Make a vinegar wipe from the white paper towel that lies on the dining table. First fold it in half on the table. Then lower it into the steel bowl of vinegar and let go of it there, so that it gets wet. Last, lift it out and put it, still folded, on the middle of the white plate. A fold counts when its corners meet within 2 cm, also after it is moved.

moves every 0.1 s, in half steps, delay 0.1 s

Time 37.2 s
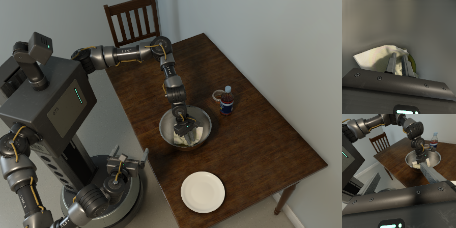C551 R440738404518530594598502481110e374743318 L499809454522593472422500438016e470716527

L504496495e500494494
L500482500e499488502
L497468501e498480506
L497460503500492500500e498472508
L491472510500482500500
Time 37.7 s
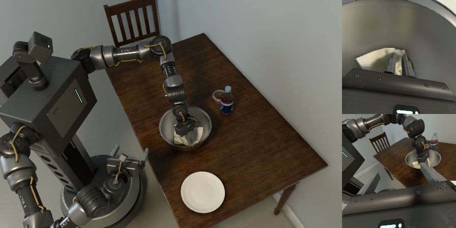C551 R440738404518530594598502481110e374743318 L500805453522593472422500437016e470713525

L487480515500472500500
L486488518500466500500
L483492520501464498500
L482492522501462498500
L481492521500462500500
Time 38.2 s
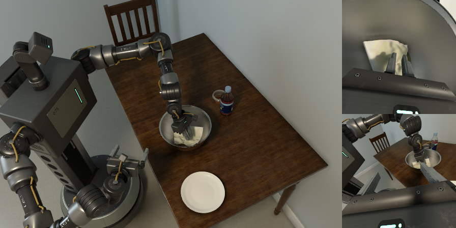C551 R440738404518530594598502481110e374743318 L496802457529593479440500420016e470710526

L481494521500464500500
L481494519500466500500
L484494518500470500500
L490496511500480500500
hold
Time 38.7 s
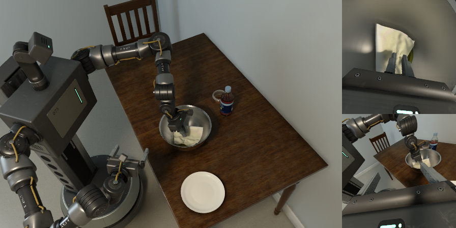C551 R440738404518530594598502481110e374743318 L492800461534593487465500406016e470709525

hold
hold
L503516497
L508532494502500501504
L513544494e503526484
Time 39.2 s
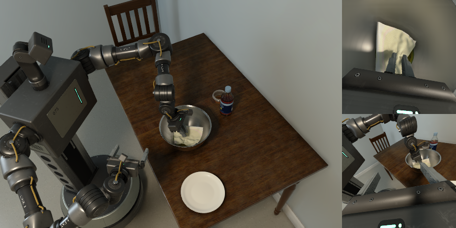C551 R440738404518530594598502481110e374743318 L492802461534593488467500406016e470709524

L513546494e502528486
L509540497499500502500e502522488
L504532499e502524494
L503520499e501514496
L501516498
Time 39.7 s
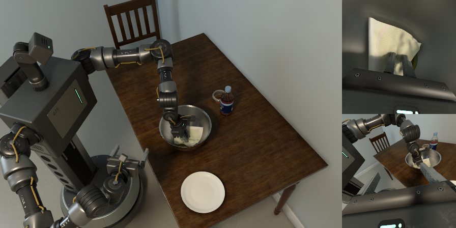C551 R440738404518530594598502481110e374743318 L495811460533594489467500406020e471716521

L498512499
hold
L500502500
hold
L500502500500500500490
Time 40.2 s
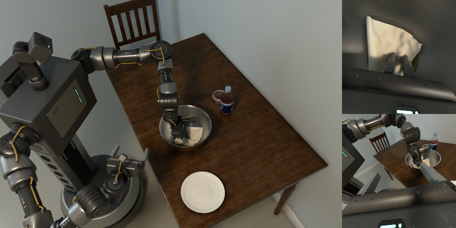C551 R440738404518530594598502481110e374743318 L495813460533594489467500406020e471717521

L500500500500500500490
L500500500500500500490
L500500500500500500497
hold
hold
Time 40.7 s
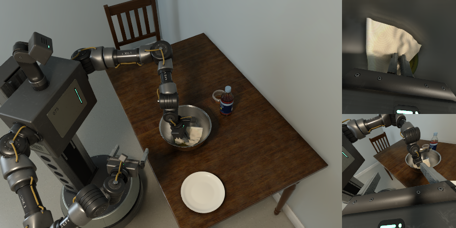C551 R440738404518530594598502481110e374743318 L495813460533594489467500406010e471717521

L499500502500500500497
hold
hold
hold
L500500500500500500495
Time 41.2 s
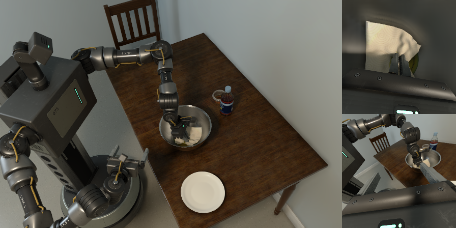C551 R440738404518530594598502481110e374743318 L495813460533594488467500406006e471717521

hold
hold
hold
hold
hold
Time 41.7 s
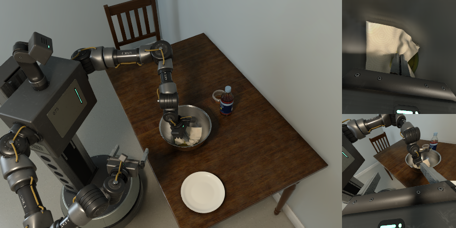C551 R440738404518530594598502481110e374743318 L495813460533594489467500406002e471717521

L500478500
L500454500
L501430498
L501420498
L500416500
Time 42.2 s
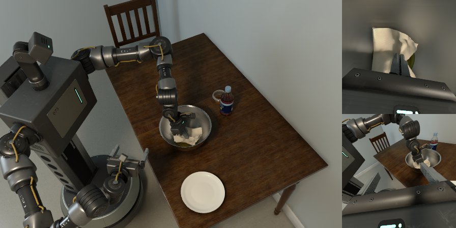C551 R440738404518530594598502481110e374743318 L495804460533594488467500406002e470712522

L502418501
L500434500
L500452500
L500474500
hold
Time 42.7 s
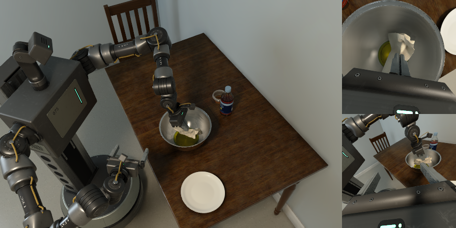C551 R440738404518530594598502481110e374743318 L495788460533594488467500406002e469701524

hold
hold
hold
hold
hold
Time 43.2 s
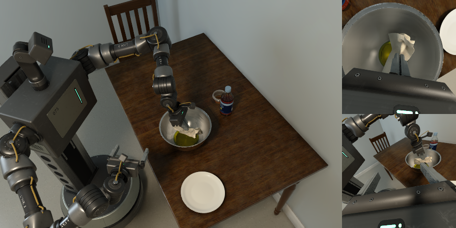C551 R440738404518530594598502481110e374743318 L495787460533594488467500406002e469701524

hold
hold
hold
hold
hold
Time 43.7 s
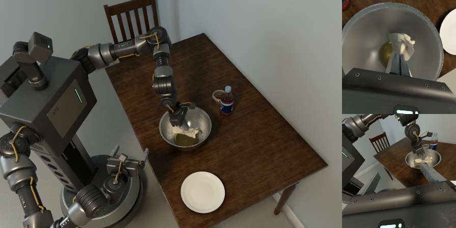C551 R440738404518530594598502481110e374743318 L495787460533594488467500406002e469701524

hold
hold
L498476499
L498450499e491462501
L500418500e486442506
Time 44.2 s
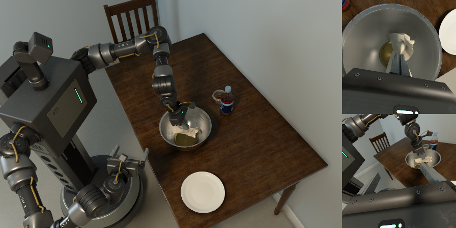C551 R441738404518530594598502481110e374743318 L495785460533594488467500406002e469700524

L501402498501500498500e480430504
L505390485e472414489
L509392467e469416471
L520410437499510497500e476440452
L528438412497518495500e486470439
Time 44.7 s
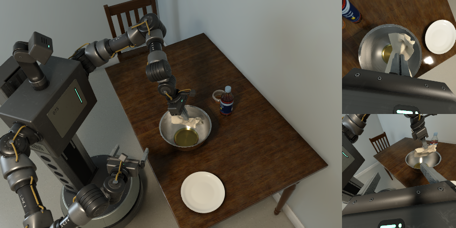C551 R440738404518530594598502481110e374743318 L496761456534593488466500406002e463683523

L536466394496524492500e493492424
L538484388496524492500e494504414
L539496386496524494500
L537498384496522494500
L537506386496524492500
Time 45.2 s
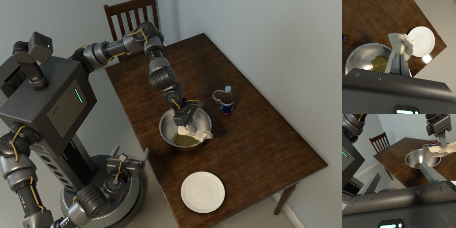C551 R440738404518530594598502481110e374743318 L505754430535591479449500414002e461680504

L536520388494524492500
L535542398494522492500
L532566407494518494500
L526586424496512494500
L522598438496510494500
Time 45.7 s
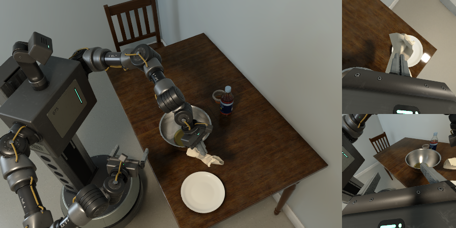C551 R440738404518530594598502481110e374743318 L513763406535589470435500424002e457691481

L518602451496508494500
L514596463496508494500
L509576473497506497500
L506552483
L502526492
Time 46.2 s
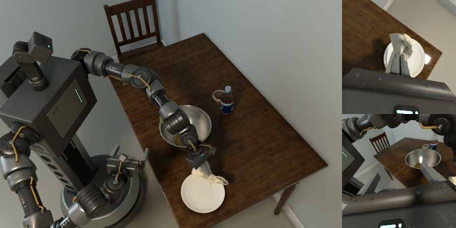C551 R440738404518530594598502481110e374743318 L516784395536587465430500428002e455709469

hold
hold
hold
L500500500500502500500
hold
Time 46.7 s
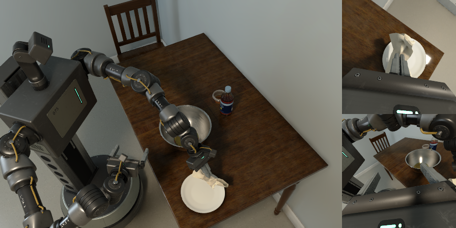C551 R440738404518530594598502481110e374743318 L517786395536587465430500428002e454712467

hold
hold
hold
L497520495
L493540489
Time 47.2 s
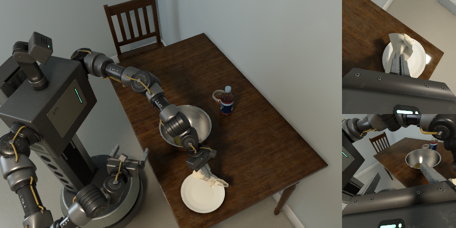C551 R440738404518530594598502481110e374743318 L517786395536587465430500429002e454712467

L483554480
L475556473
L469552467
L468548469
L471546472
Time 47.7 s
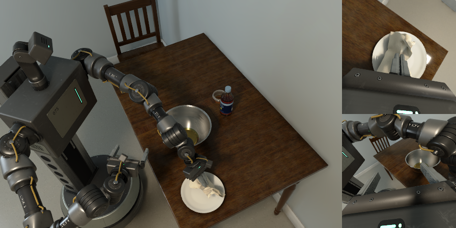C551 R440738404518530594598502481110e374743318 L512799389535587465430500429002e451721462

L476544476
L483542482
L486536485
L490532493
L495526496
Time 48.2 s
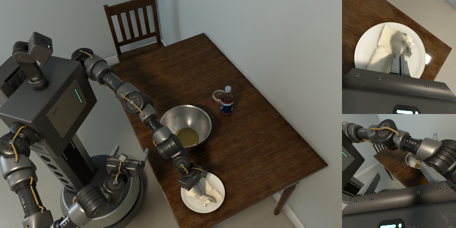C551 R440738404518530594598502481110e374743318 L507809384535587465430500429002e444730455

L498516499
hold
hold
hold
L502500501500500500516
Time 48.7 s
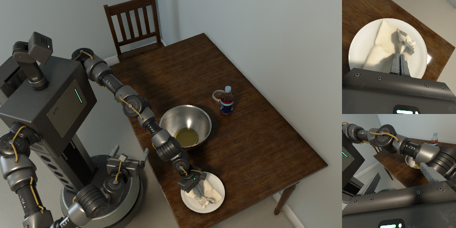C551 R440738404518530594598502481110e374743318 L506812383536587465430500429002e442734454

hold
hold
hold
hold
hold
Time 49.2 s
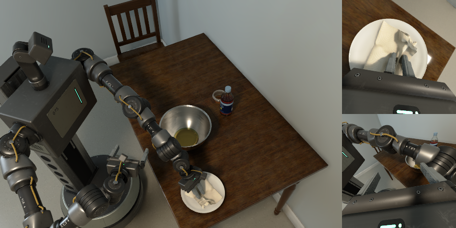C551 R440738404518530594598502481110e374743318 L507812383536587465430500429018e442734453

L497496501
L497480503
L496462505
L495448509
L492446512
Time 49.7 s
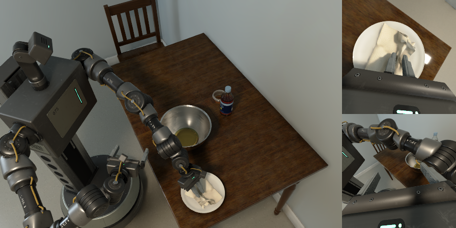C551 R440738404518530594598502481110e374743318 L506807384536587465430500429018e445730456

L491452514
L490464511
L494482506
hold
hold
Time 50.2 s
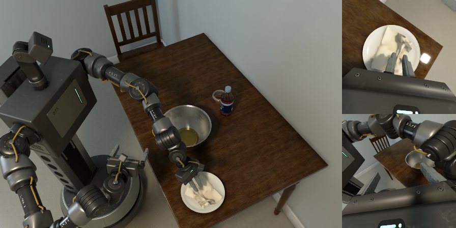C551 R440738404518530594598502481110e374743318 L504798386536587465430500429018e451719463

L499502497499500497494
L496512486494500494500
L492526474489500490489
L487536462485500487500
L491538457486500485500
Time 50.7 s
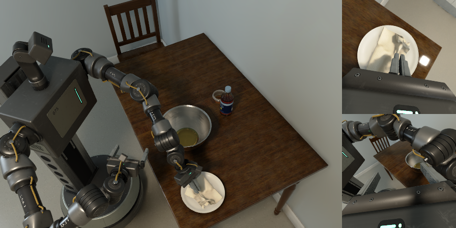C551 R440738404518530594598502481110e374743318 L503802383539583461430500429004e452721463

L498534460487502487500
L509528467489500488500e483550486
L517520474490500491500
L519516475492500491500
L521508475492500491500
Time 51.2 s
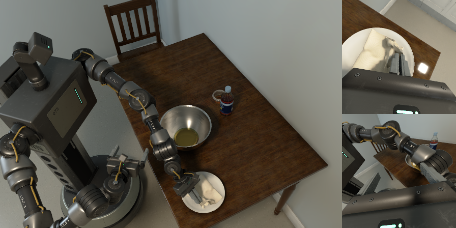C551 R440738404518530594598502481110e374743318 L504809375547575454430500429004e448732460

L518504476492500493500
L519500479492500493497
L516500482494500494500
L510498489496500494505
hold
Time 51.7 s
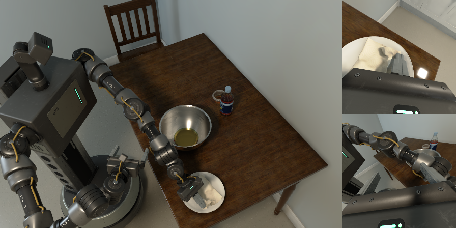C551 R440738404518530594598502481110e374743318 L509810370551570450430500429000e441739454

L503498499
L502500501
hold
hold
hold
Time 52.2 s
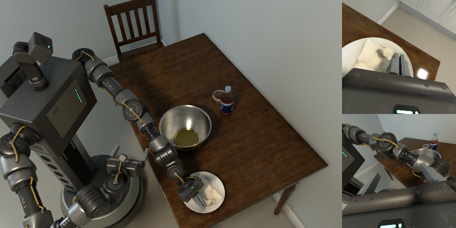C551 R440738404518530594598502481110e374743318 L509810369552569449430500429003e440741453

hold
L499480502501500503505
L499458504503500503507
L497438510505500504500
L491438522506500506520
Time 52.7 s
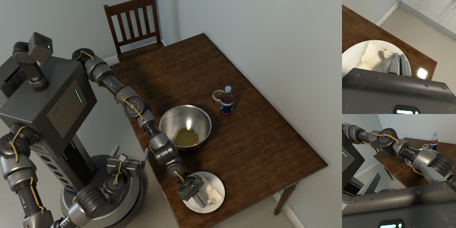C551 R440738404518530594598502481110e374743318 L509805370551570450430500429010e442737454

L485440548508500509500
L477446572509500511518
L472448592513500513500
L469450597513500513516
L469454595513500513500
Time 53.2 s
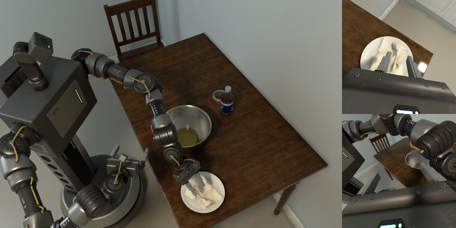C551 R440738404518530594598502481110e374743318 L504791384545577456430500429049e456718469

L470460587511500512505
L478470567510500509500
L486480544506500508500
L493492523
L497498510503500503500
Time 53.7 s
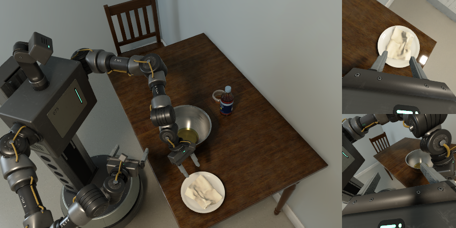C551 R440738404518530594598502481110e374743318 L499783400540583461430500429060e463707485

hold
hold
hold
hold
hold
